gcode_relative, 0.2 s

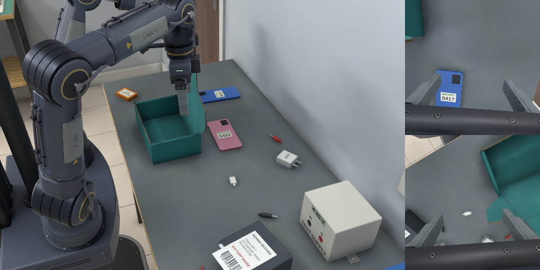R 393 -83 249, 4 -6 -100, 35 94 -4, 97. L 514 332 110, -1 -2 -100, 4 100 -2, 103. Base. Camera 167 -925 810, 24 75 -61, 95 -32 -2

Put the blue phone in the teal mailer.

T1 G91 G1 X28.2 Y-28.6 Z-11.9 A-0.6 B-1.7 C-8.0 S78.4
T2 G91 G1 X38.8 Y-27.9 Z-10.3 A0.3 B0.0 C-0.8 S103.0
